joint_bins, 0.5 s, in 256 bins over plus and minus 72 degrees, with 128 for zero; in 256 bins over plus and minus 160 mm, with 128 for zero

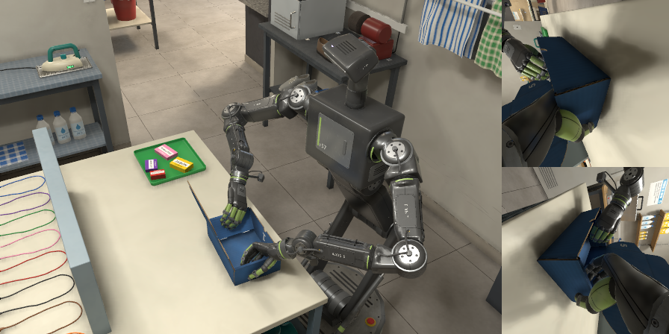R joints 43 56 -67 126 31 -43 -14, 451 -130 53, 62 -10 -78, 21 98 4, 36, tips 16 24 124, 21 77 126, 4 74 125, -12 71 122, -28 73 109. L joints 53 47 -78 108 47 -30 -55, 511 88 28, 79 -6 -60, 20 96 17, 5, tips 15 -33 124, 21 -54 125, 4 -53 124, -12 -50 122, -27 -52 109. Torso joints 458. Base. Camera 1084 892 1180, -47 -65 -60, -81 59 0

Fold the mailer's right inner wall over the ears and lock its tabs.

95 130 146 128 75 150 149 42 128 130 127 128 126 127 128 126 128 128 126 128 128 126 128 128 128 128 128 128 128 128 0 128 128 128 128 128 128 128 128 128 128 128 128 128 128 128 128 128 128 128
